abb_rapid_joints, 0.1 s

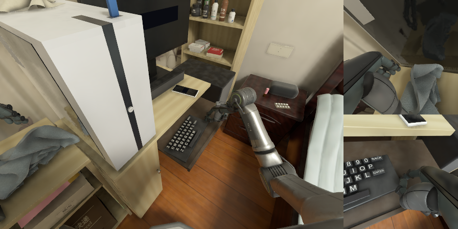R joints 25 25 103 -147 103 -160, 618 -310 635, -27 18 -95, 96 2 -27, 0, tips 39 93 112, 34 130 144, 6 48 76, -12 44 70, -26 45 65. L joints 18 95 144 76 -77 62, 442 407 913, 0 0 -100, -100 0 0, 114, tips 18 13 147, 25 -124 148, 5 -124 149, -15 -125 145, -33 -123 122. Torso joints 518. Head -8 45. Camera 134 -11 1250, 70 -10 -71, -14 -99 0
T_ROB_R: MoveAbsJ [25.2,24.5,103.3,-146.8,102.6,-160.1], vmax, fine, tool0;
T_ROB_R: g_MoveTo 0.0;
T_ROB_R: Set_thumb [39.2,92.9,112.2];
T_ROB_R: Set_index [34.4,130.5,144.4];
T_ROB_R: Set_middle [6.3,48.2,75.9];
T_ROB_R: Set_ring [-11.6,44.5,70.0];
T_ROB_R: Set_little [-26.2,44.8,64.9];
T_ROB_L: MoveAbsJ [18.3,95.4,144.0,75.7,-76.6,61.8], vmax, fine, tool0;
T_ROB_L: g_MoveTo 114.2;
T_ROB_L: Set_thumb [17.9,12.6,147.0];
T_ROB_L: Set_index [25.1,-124.1,148.4];
T_ROB_L: Set_middle [4.8,-124.5,149.1];
T_ROB_L: Set_ring [-14.9,-125.1,144.7];
T_ROB_L: Set_little [-33.4,-122.9,122.4];
Set_torso [518.4];
Set_head [-8.2,44.9];

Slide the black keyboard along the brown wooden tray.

T_ROB_R: MoveAbsJ [25.1,24.6,103.6,-146.4,103.0,-160.1], vmax, fine, tool0;
T_ROB_R: Set_thumb [39.2,93.3,112.1];
T_ROB_R: Set_index [34.7,128.6,145.2];
T_ROB_R: Set_middle [6.3,48.3,75.9];
T_ROB_R: Set_ring [-11.7,44.5,69.9];
T_ROB_R: Set_little [-25.9,44.2,65.3];
